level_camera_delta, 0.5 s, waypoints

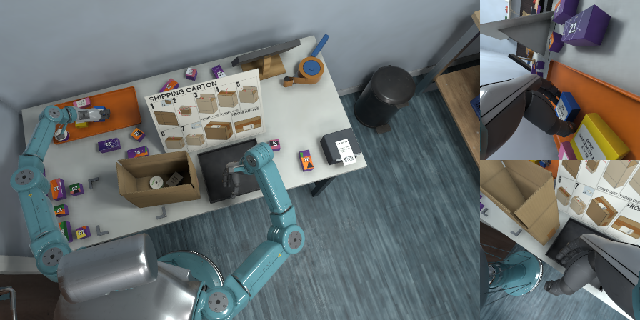R -47 1243 278, -22 69 -69, -37 59 72, 53, tips 15 13 124, 21 81 125, 4 81 125. L -610 1404 640, -3 86 50, -100 0 -5, 55, tips 15 -10 125, 21 -83 126, 4 -77 126. Base. Camera 2226, -1 96 30, 100 1 0

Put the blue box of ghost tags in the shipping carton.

R500500500500500500500t500500500i500500500m500499500 L500500500500500500486t500496499i500509500m500508500 B500500500
